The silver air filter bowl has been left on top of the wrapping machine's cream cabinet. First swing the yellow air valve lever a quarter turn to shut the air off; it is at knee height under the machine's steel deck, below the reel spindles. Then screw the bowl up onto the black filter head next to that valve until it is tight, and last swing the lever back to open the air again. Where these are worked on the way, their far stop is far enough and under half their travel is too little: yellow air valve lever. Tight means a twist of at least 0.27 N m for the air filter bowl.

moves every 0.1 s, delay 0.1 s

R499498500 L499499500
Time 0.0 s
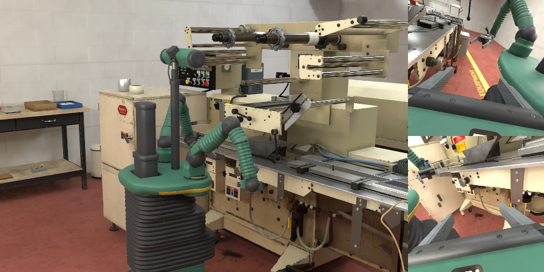C512 R563696875506531595600505492110e533606837 L505684980543525413411497455110e459596999

B499501501
B496505503
B491509507
B486514510
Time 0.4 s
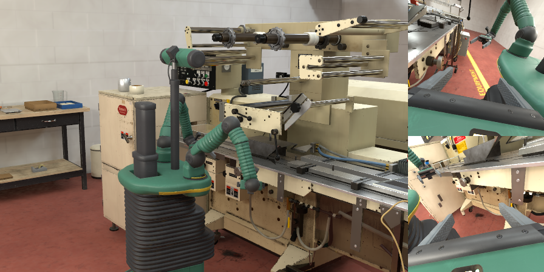C512 R561696876505531595600505493110e531606839 L503684981544525414411497454110e455597999

B482518513
B478523517
B474527520
B470530523
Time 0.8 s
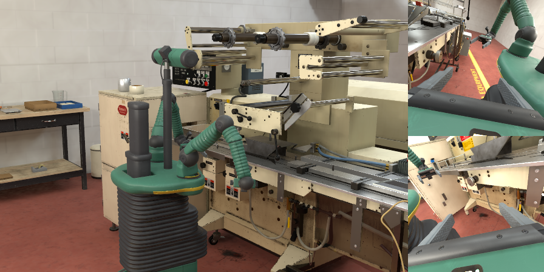C512 R550696886501531595600505498110e522605847 L486684988548525416414497449110e437597999

B467533526
B463537528
B460540530
B457542533
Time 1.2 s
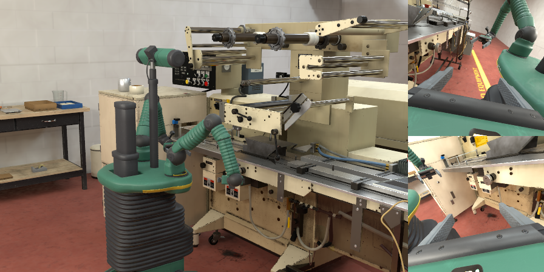C512 R530696901492531595600505506110e505606860 L458684997555525421418497442110e407597999

B455545535
B453547536
B451548537
B450549538
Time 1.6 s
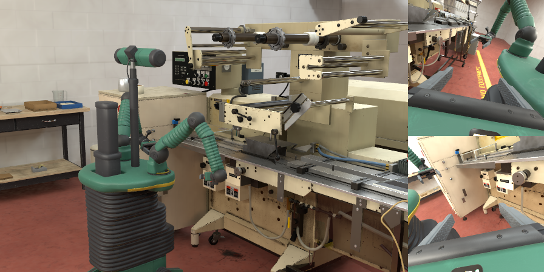C512 R503696918482531593598505517110e483606874 L420684999564525427425497434110e367597999

B449551538
B448551539
B448550539
B449550538
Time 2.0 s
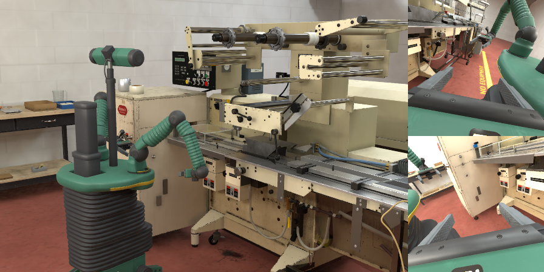C512 R471696932471531591596505529110e457606886 L379684999572525435434497425110e324596999

B450550538
B451548537
B453546536
B455545534
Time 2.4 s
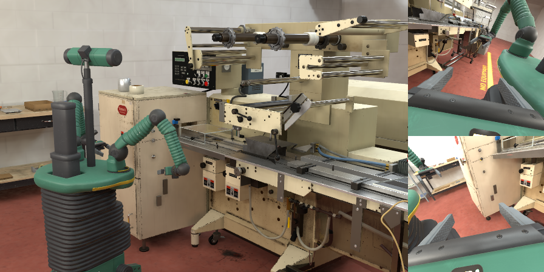C512 R439695942461531587592505540110e431606895 L339684999579525444443497418110e284596999

B457543532
B460540531
B463536529
R501500499 B467533525
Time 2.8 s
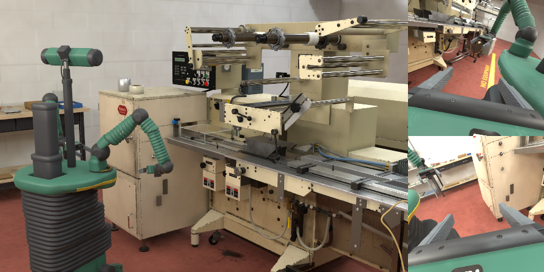C512 R412695948453531583588505548110e408606900 L306684999584525452451497413110e251596999

B470530522
B474527520
B478522517
B482518514
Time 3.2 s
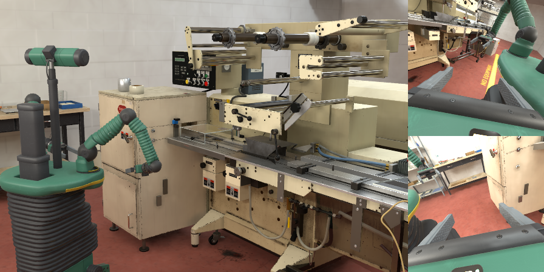C512 R394695950448531580584505553110e393606902 L284684999587525457456497410110e230597995

B487514511
B492509507
B496504503
hold
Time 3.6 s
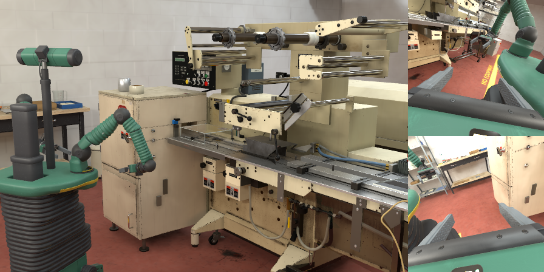C512 R387695951446531578583505555110e388606903 L277684998588525459458497409110e222596992

hold
hold
hold
hold
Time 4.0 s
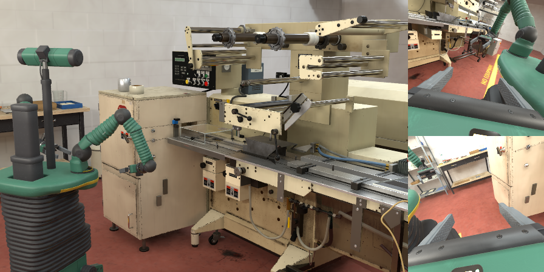C512 R388696951446531578583505555110e388606903 L277684998588525459458497409110e222597992

R499499500
R501499504500501499500
R503500510500501497500
R505500517500502496500e497497499
R507500524500504495500e496495497
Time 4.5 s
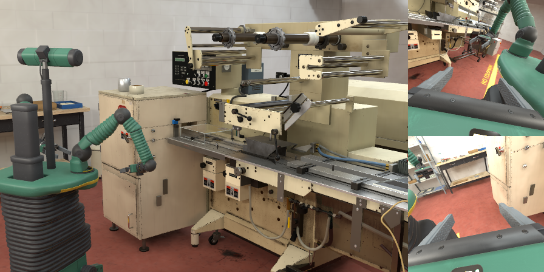C512 R389696955448532579584502554110e387605903 L277684998588525459458497409110e222597992

R510499531500505493500e494493498
R511498537500506492500e492492500
R512495543499508492500e491491500
R511492547499509492500e489489500
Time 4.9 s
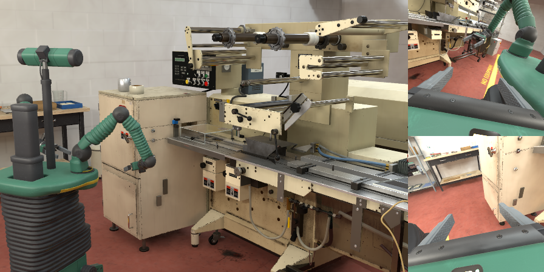C512 R394696971458537583588494547110e385603903 L277684998588525459458497409110e222597992

R510489549498510491500e487487500
R508487551497511492500e486487500
R504484551496512492500e484485501
R499482548495513493500e482485501
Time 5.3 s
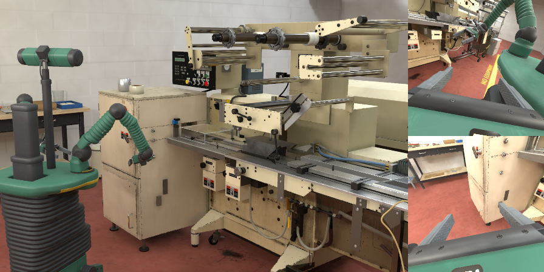C512 R397691992475545586593485534110e379598903 L277684998588525459458497409110e222596992

R493482543493513494500e480485501
R486484538492512495500e479485502
R478487530490512496500e478485503
R471492521487512496500e477485503
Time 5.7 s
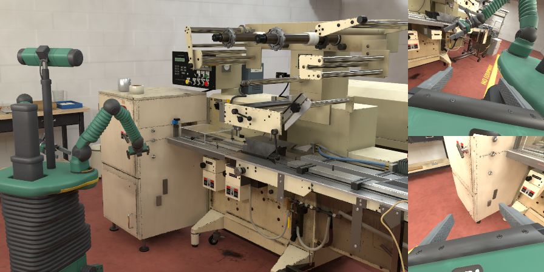C512 R392686999493556583596482520110e371591904 L277684998588525459458497409110e222596992

R466497511485511496500e476486503
R463500501484509495500e475487504
R469488506487508492500e479490504
R487448535497507488500e492496503
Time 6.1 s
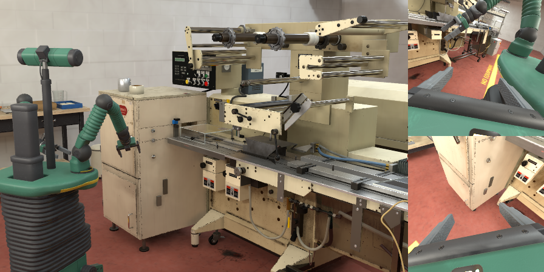C512 R378684999510572569597477511110e361586905 L277684998588525459458497409110e222596992

R496406562509505487500e507503501
R488387562515503491500e517508500
R480384546518503496500e519510500
R479386527519504501500e519511499
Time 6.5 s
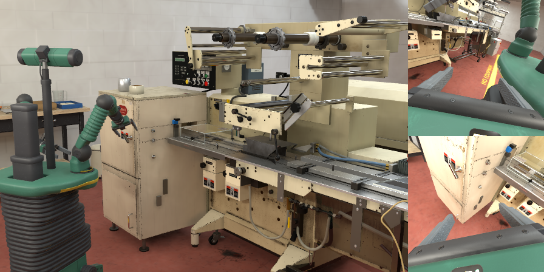C512 R372642999523558578593464499110e366588905 L277684998588525459458497409110e222596992

R483391511518505505500e519511499
R490399498516506508500e518511500
R497410487514506510500e517511500
R502422479512505511500e516511499
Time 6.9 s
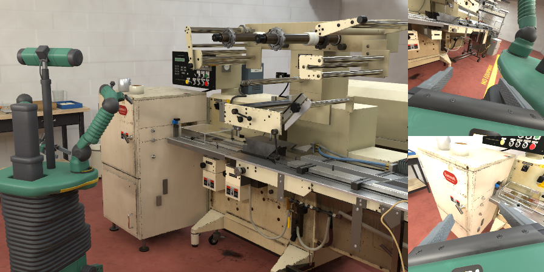C512 R367600999524542587596476485110e374593905 L277684998588525459458497409110e222596992

R506435475510505511500e514510499
R509448475508504510500e512509500
R510460477507503509500e510509500
R510470480505503508500e508507500
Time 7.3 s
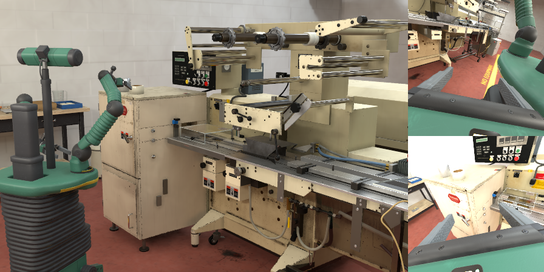C512 R369578999523536590597493478110e379597904 L277684998588525459458497409110e222596992

R509479485503502506500e505505500
R506486491502501504500e503503501
R503494496
R501497498
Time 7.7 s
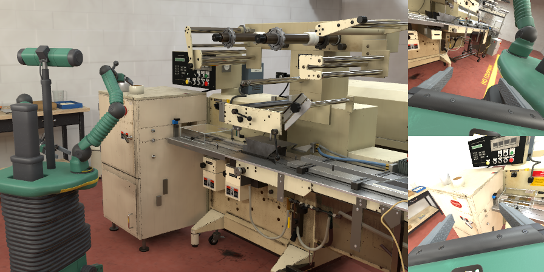C512 R372572999522535591597500476110e380598905 L277684998588525459458497409110e222597992

hold
hold
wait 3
R499497498
hold
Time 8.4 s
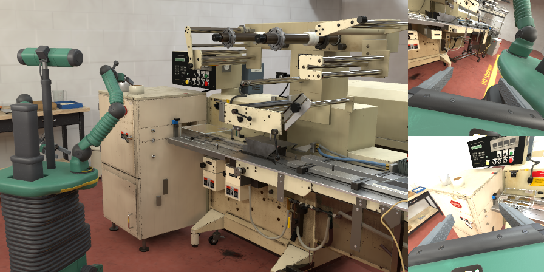C512 R372572999523535591597500476110e380598904 L277684998588525459458497409110e222596992

hold
hold
hold
B503503500
B508507499
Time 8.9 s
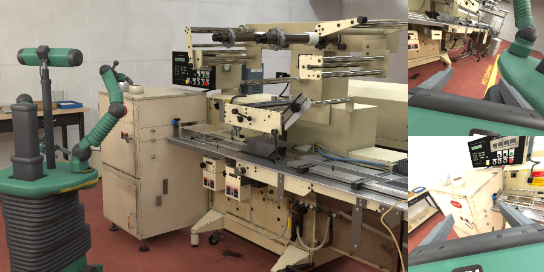C512 R372571999522535591597500476110e380598905 L277684998588525459458497409110e222597993

B513512499
B518516498
B524520497
B528524497
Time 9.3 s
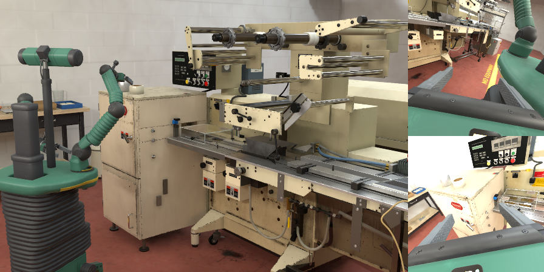C512 R370571999523535591597500476110e377598914 L275684999587525458458497409110e219597999

B532528497
B536532497
B540535496
B543537496
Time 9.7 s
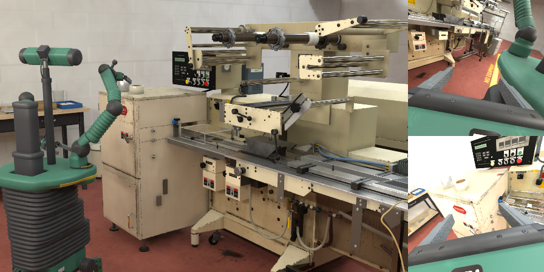C512 R365571999524535591597500474110e371598933 L270684999587525457457497410110e214597999

B546540496
B549542495
B551544494
B553545495
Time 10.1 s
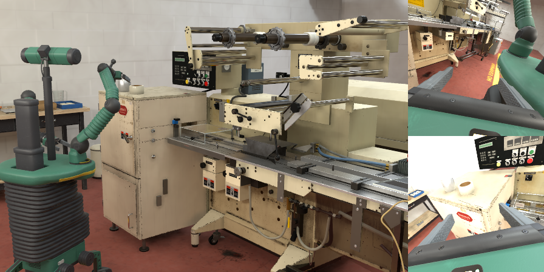C512 R359571999525535590596500473110e363598958 L263684999586525456455497411110e208597999

B554546495
B554547495
B554547494
B554547494
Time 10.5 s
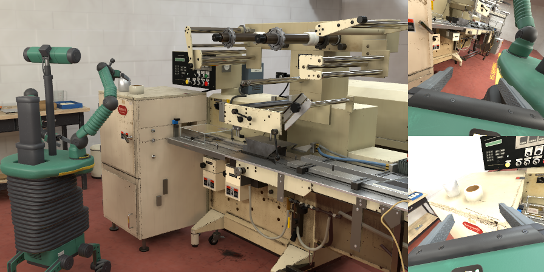C512 R352571999527535590596500471110e355598987 L257684999586525455454497411110e201596999

B553546495
B552545495
B550543495
B548541495
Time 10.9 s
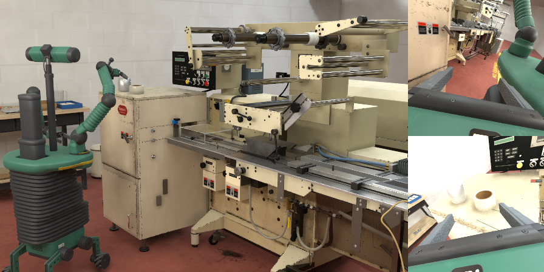C512 R346572999528535589595500470110e347598999 L250684999585525453452497412110e195596999

B545539496
B542536496
B538533496
B534530497
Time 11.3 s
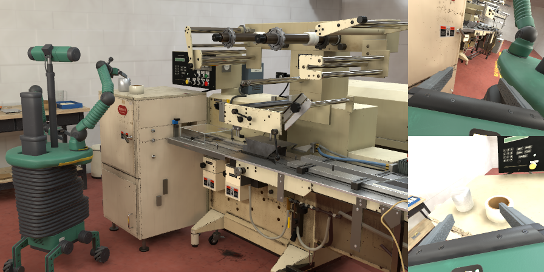C512 R342571999529535589595500469110e342598999 L246684999584525452451497413110e191596999

B530527497
B526522497
B522518498
B517514499
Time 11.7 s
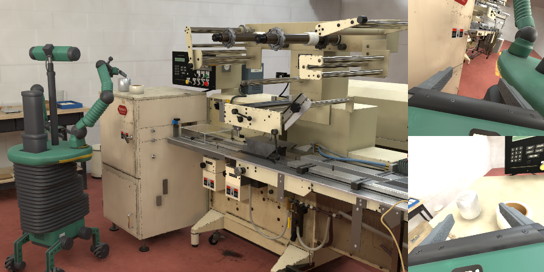C512 R339571999530535589595500468110e338598999 L243684999584525452451497413110e188596999

B511510499
B506505499
hold
hold
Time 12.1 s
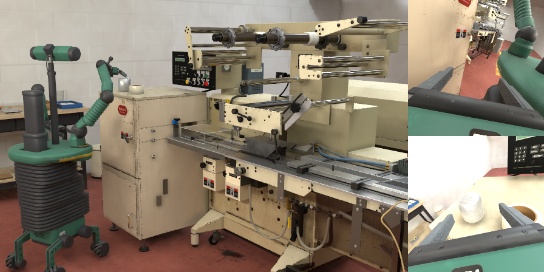C512 R338571999530535589595500468110e337598999 L242684999584525451450497413110e188596999

hold
hold
R499499500
hold
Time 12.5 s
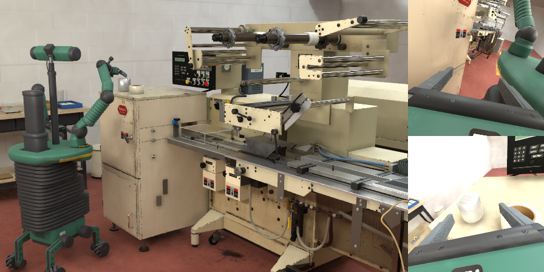C512 R339571999530535589595500468110e337598999 L243684999584525451450497413110e187596999

hold
hold
R499506518495500502500
R499513537490499504500
R498516544488499504500
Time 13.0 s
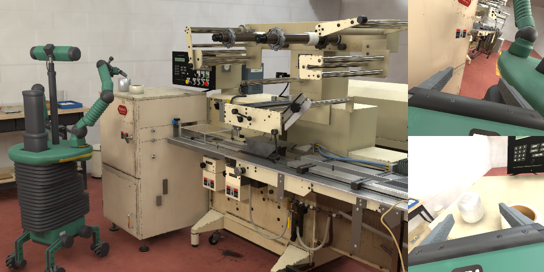C512 R339573999529540587595500468110e335596999 L243684999584525452450497413110e187596999

R499516541490500503500
R501515534493500502500
R504514529495500501500
R506513525497500501500
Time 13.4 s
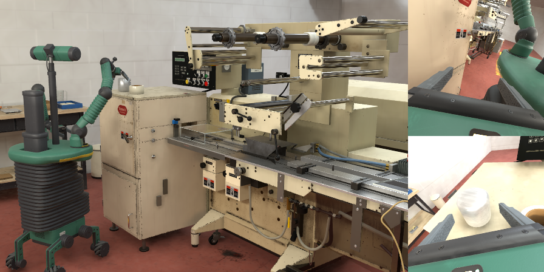C512 R339581999526553581595500469110e329595999 L243684999584525451450497413110e187596999

R506513523
R507513520
R507512518
R507512518
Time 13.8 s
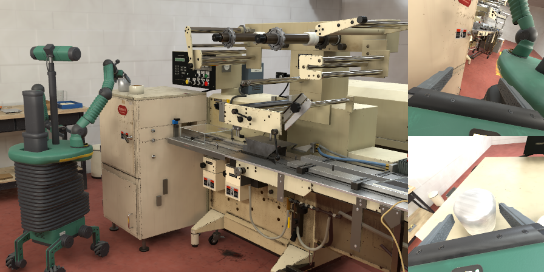C512 R342587999526555579595500469110e329598999 L243684999584525451450497413110e187596999

R506511517
R504506510
R501501503
hold
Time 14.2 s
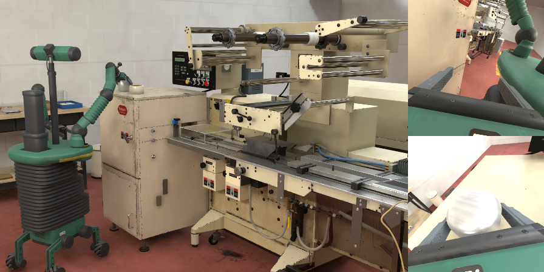C512 R344591999526555580595500469110e329600999 L243684999584525451450497413110e187596999

hold
hold
hold
R501498498
hold
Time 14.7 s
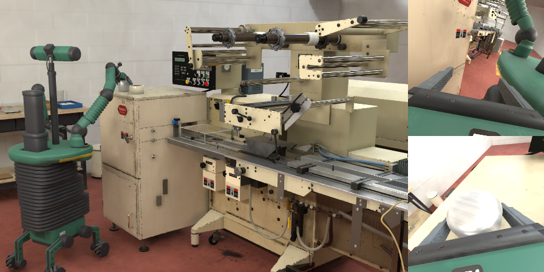C512 R344591999526554580595500469110e329600999 L243684999584525451450497413110e187596999

hold
hold
R500498498500500500460
R500498498500500500460
R500498498500500500460
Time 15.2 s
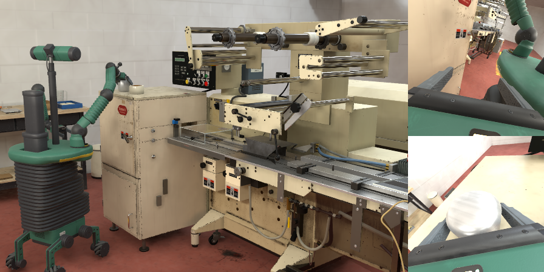C512 R344591999526554580595500469102e329600999 L243684999584525451450497413110e187596999

R500499499500500500460
R500499499500500500490
R500499498500500500490
R500491498501500500490
R500477497503500499500
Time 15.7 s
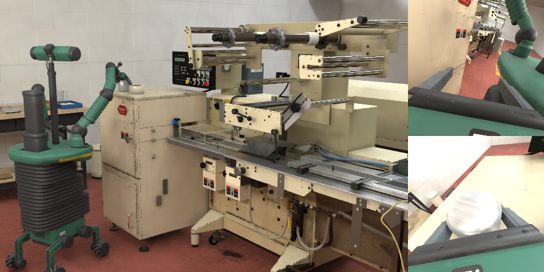C512 R344591999526555580595500469096e328600999 L243684999584525451450497413110e187596999

R498464495506500498500
R497458493509500497500
R496459486510500497500
R493464477509500497500
